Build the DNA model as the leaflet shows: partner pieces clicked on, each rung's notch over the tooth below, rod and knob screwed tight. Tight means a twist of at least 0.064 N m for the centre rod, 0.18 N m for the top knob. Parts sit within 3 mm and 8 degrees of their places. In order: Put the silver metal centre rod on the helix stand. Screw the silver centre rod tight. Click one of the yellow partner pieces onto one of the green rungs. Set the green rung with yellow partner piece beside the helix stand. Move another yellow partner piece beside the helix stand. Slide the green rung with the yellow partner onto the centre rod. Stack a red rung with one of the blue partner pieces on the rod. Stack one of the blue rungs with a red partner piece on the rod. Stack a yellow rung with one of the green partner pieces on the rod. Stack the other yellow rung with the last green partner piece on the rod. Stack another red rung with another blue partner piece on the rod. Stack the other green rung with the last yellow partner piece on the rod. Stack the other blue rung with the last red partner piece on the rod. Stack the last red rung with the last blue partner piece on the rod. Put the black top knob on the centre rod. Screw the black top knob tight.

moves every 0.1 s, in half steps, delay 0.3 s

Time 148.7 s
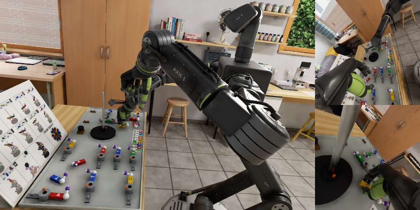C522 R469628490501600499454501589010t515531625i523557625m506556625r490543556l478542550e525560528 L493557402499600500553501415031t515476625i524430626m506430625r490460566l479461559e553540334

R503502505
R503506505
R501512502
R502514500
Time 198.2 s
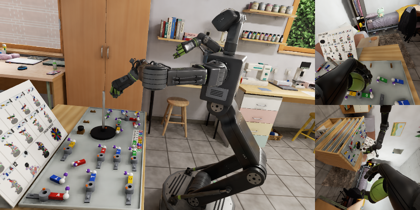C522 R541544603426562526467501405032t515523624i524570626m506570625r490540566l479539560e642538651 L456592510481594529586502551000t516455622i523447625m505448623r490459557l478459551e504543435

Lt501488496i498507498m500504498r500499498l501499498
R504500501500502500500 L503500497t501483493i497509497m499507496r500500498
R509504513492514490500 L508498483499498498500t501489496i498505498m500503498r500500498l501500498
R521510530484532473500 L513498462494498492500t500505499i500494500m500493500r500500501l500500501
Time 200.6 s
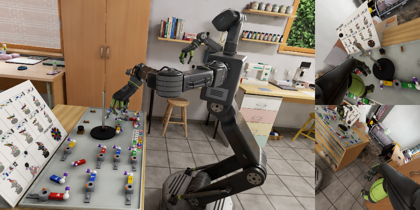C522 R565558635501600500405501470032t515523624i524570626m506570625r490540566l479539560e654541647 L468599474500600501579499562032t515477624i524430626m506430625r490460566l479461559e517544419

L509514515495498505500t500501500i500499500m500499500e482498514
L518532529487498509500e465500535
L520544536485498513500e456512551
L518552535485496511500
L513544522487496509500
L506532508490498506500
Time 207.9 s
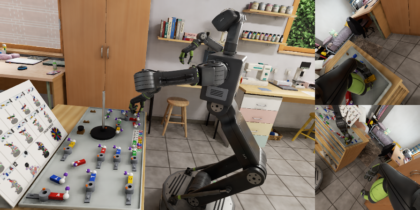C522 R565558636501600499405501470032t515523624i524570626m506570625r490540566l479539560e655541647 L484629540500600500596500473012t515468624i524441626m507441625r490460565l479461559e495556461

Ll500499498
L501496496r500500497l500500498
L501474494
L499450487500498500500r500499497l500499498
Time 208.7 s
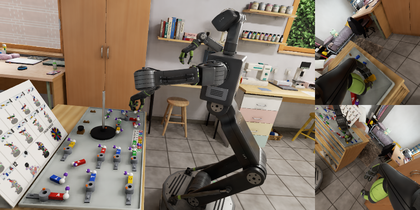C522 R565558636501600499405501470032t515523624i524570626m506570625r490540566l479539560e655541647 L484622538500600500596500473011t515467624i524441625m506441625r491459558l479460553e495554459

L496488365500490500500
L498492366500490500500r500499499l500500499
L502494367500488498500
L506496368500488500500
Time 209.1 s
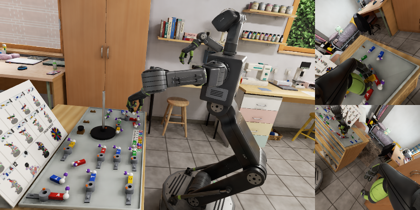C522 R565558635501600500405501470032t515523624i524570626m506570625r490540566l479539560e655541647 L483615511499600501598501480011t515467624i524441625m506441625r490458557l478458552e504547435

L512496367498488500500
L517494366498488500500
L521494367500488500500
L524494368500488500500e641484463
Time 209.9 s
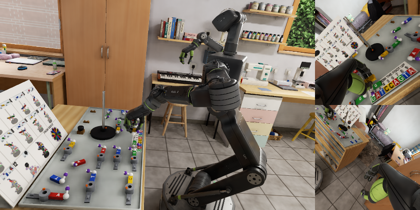C522 R565558635501600500405501470032t515523624i524570626m506570625r490540566l479539560e654541647 L488613452499600501600501497011t515467624i524441625m506441625r490458556l478458551e559542398

L518520387500490500500e548476508
L507532407500492500500e516486504
L496536439500494500500e496502499
L490532473500494500500
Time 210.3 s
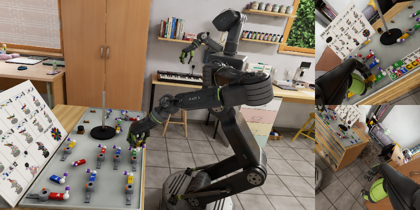C522 R565558635501600500405501470032t515523624i524570626m506570625r490540566l479539560e655541647 L495614425499600500600501506011t515467624i524441625m506441625r490458556l478458551e582535399

L490520491
L493512496
hold
hold
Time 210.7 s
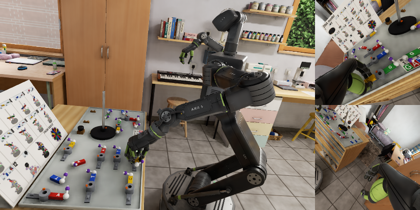C522 R565558635501600500405501470032t515523624i524570626m506570625r490540566l479539560e655541647 L495622413499600501599501511011t515467624i524441625m506441625r490458556l478458551e583535399

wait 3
L497500503
L497500505
hold
hold
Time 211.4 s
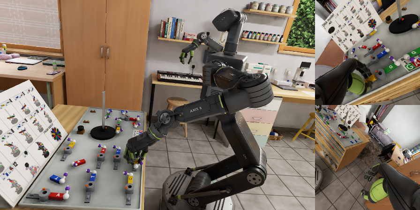C522 R565558635501600500405501470032t515523624i524570626m506570625r490540566l479539560e655541647 L494623413499600501599501511011t515467624i524441625m506441625r490458556l478458551e582536398

L495504503
L493508504500500498500
L495514503
L498520500
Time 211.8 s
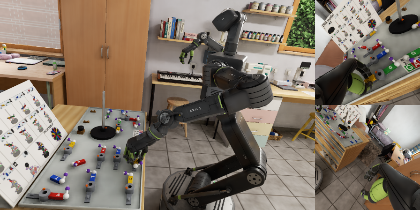C522 R565558635501600500405501470032t515523624i524570626m506570625r490540566l479539560e655541647 L494623413499600501599501511011t515467624i524441625m506441625r490458556l478458551e581536398

L500522500
L500520502
L502518500
L500516500
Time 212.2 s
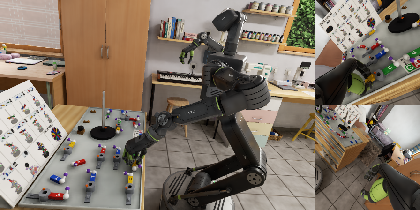C522 R565558635501600500405501470032t515523624i524570626m506570625r490540566l479539560e655541647 L493626414500600501599500511011t514467624i524442625m506440626r490458556l478458551e579538398

hold
hold
L502496500
L504478501
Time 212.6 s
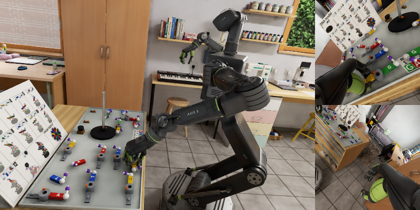C522 R565558636501600500405500470032t515523624i524570626m506570625r490540566l479539560e654541647 L493626414499600501599501511010t513466624i524442625m506441625r490458556l478458551e579539398

L505472503498498500500
L509478506
L504494501
L497510497
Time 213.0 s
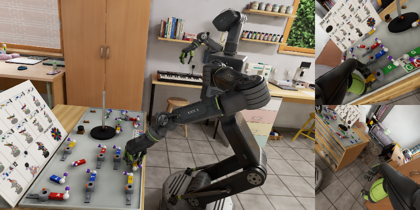C522 R565558635501600500405501470032t515523624i524570626m506570625r490540566l479539560e654541647 L493625414500600501599500511011t514467624i524441625m506441625r490458556l478458551e580537398

L493514496
L493510496
hold
hold
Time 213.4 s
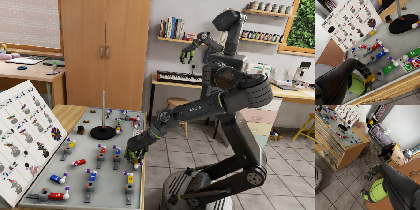C522 R565558635501600500405501470032t515523624i524570626m506570625r490540566l479539560e655541647 L494623414500600500599500512011t514467624i524441625m506441625r490458556l478458551e581536398

hold
hold
L501498502502500500500
L501500502503498503500
L501508502
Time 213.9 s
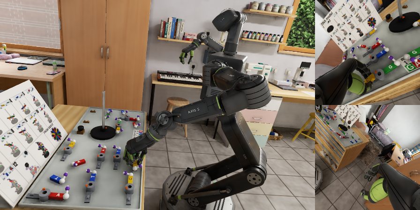C522 R565558635501600500405501470032t515523624i524570626m506570625r490540566l479539560e655541647 L494625413500600500599500512011t514467624i524441625m506441625r490458556l478458551e580537398

L500516502
L498518501
L498516501
L500516500
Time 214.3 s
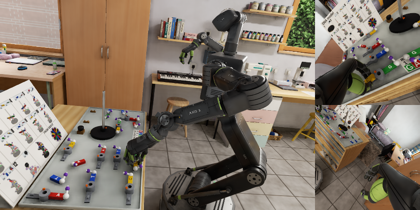C522 R565558635501600500405501470032t515523624i524570626m506570625r490540566l479539560e655541647 L494625413498600502599501513011t514467624i524441625m506441625r490458556l478458551e581538398

Le500512500
hold
hold
L500490502500502498500
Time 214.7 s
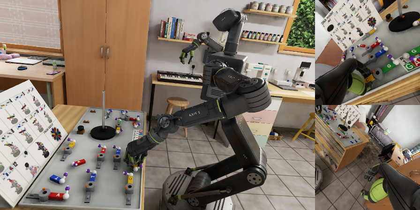C522 R565558635501600500405500470032t515523624i524570626m506570625r490540566l479539560e655541647 L494627414498600501599502513011t514467624i524442625m506442624r490458556l478458551e581540398

L494466509
L474446537500502500500
L458440568500504500500
L446458592500506498500
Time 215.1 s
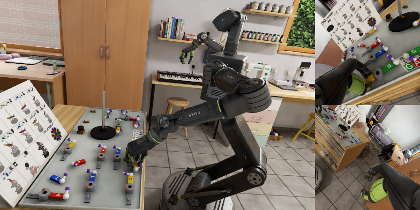C522 R565558635501600500405501470032t515523624i524570626m506570625r490540566l479539560e654541647 L494626414498600501599501512011t514467624i524442625m506441625r490458556l478458551e581539398

L437480604500506498500e414530497
L432498609500506500500
L435510605
L447528588500504500500
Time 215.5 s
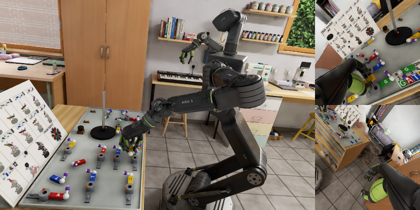C522 R565558635501600500405501470032t515523624i524570626m506570625r490540566l479539560e654541647 L486616427499600502600501509011t514467624i524442625m506441625r490458556l478458551e574538398

L461538567500506500500
L481538536
L495530513500504500500
L500520502
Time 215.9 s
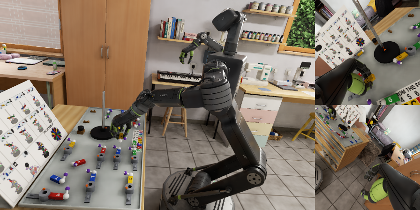C522 R565558635501600500405501470032t515523624i524570626m506570625r490540566l479539560e655540647 L474617447499600502600501506011t514467624i524442625m506441625r490458556l478458551e550543400

L500512500
L500504498
hold
hold
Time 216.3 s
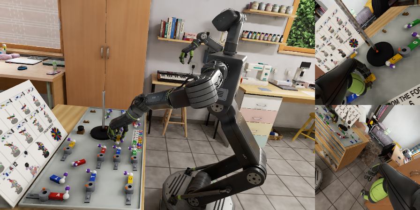C522 R565558635501600500405501470032t515523624i524570626m506570625r490540566l479539560e655540647 L470625454500600502600500503011t514467624i524442625m506441625r490458556l478458551e542544403

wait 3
L502500500
hold
hold
L500498500
hold
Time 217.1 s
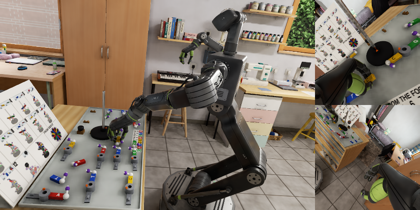C522 R565558635501600500405501470032t515523624i524570626m506570625r490540566l479539560e655540647 L470626453500600502600500503011t514467624i524442625m506441625r490458556l478458551e542544403

hold
L500504500500498502500
L500512502
L500516502500500502500
L500514500
L500508500
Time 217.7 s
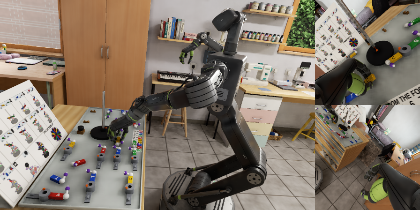C522 R565558635501600500405501470032t515523624i524570626m506570625r490540566l479539560e655540647 L470627453499600502600501504011t514467624i524442625m506441625r490458556l478458551e542544403

hold
hold
hold
L500508498500502498500t502490497i499505498m500505498
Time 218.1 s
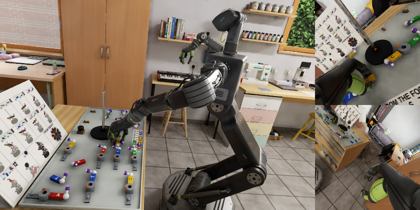C522 R565558635501600500405501470032t515523624i524570626m506570625r490540566l479539560e655540647 L470629454498600501600502503011t515467624i524441625m506441625r490458556l478458551e540544404

L500510498500504498500t500499500i500500501m500501500
Lt500502500i500498500m500498500
L500506498t500504500i500495500m500496500
L500488498t500509500i500488500m500489500r500501502l500501501
L500462498500502498500t500511501i500487500m500490500r500503503l501502505
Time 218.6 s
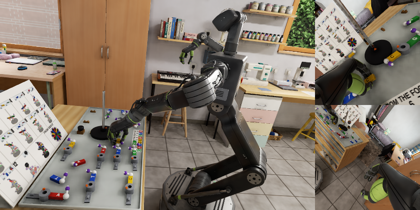C522 R565558635501600500405501470032t515523624i524570626m506570625r490540566l479539560e655540647 L470629454498600502600502502012t515468624i523441626m506441625r490458556l478458551e540544404

L507442506500522500500t500506500i500493499m500494500r500501506l500501504
L518438517502544500500t500501500i500499500r500501504l501502504e549494483
Re498500500 L531446526502560499500r500500503l501501504e545492484
L537456534502568499500r500500502l501501504
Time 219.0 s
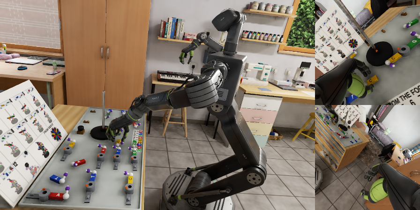C522 R564558635501600500405501470032t515523624i524570626m506570625r490540566l479539560e655540647 L470624454499600502600501499032t515477624i523429625m506430625r490460558l478460554e542544403

L538466536502572499500r500500502
L536472538502572499500r500500502
L536478538502572499500r500500502
L538482538503576497500r500500502
